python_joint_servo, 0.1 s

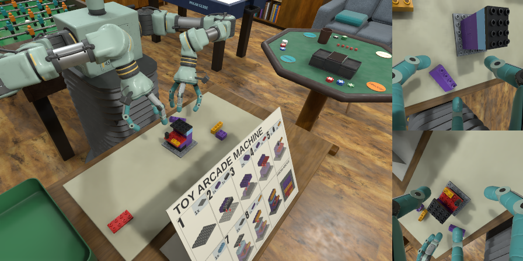R joints 112 42 -91 115 -120 100 35, 511 -162 171, 37 10 -92, -92 -11 -38, 87, tips 0 -52 147, 45 25 147, -44 25 147. L joints 94 34 -85 120 -120 80 5, 470 18 96, 25 -45 -86, 42 -75 51, 87, tips 0 52 147, 45 -26 147, -44 -26 147. Torso joints 244. Base. Camera 957 -500 656, -45 56 -69, 75 66 5
right.servo_j([1.947, 0.738, -1.591, 1.999, -2.097, 1.749, 0.607])
right.gripper.move(0.087)
right.move_thumb(0.000, -0.052, 0.147)
right.move_index(0.045, 0.025, 0.147)
right.move_middle(-0.044, 0.025, 0.147)
left.servo_j([1.640, 0.600, -1.476, 2.094, -2.087, 1.388, 0.080])
left.gripper.move(0.087)
left.move_thumb(0.000, 0.052, 0.147)
left.move_index(0.045, -0.026, 0.147)
left.move_middle(-0.044, -0.026, 0.147)
torso.move(0.244)
base.move(0.000, 0.000, 0.000)

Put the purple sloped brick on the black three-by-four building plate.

right.servo_j([1.978, 0.956, -1.584, 2.194, -2.170, 1.703, 0.562])
right.move_index(0.045, 0.025, 0.146)
right.move_middle(-0.044, 0.026, 0.147)
left.servo_j([1.619, 0.576, -1.487, 2.093, -2.123, 1.376, 0.110])
left.gripper.move(0.088)
left.move_index(0.044, -0.026, 0.147)
left.move_middle(-0.045, -0.026, 0.147)
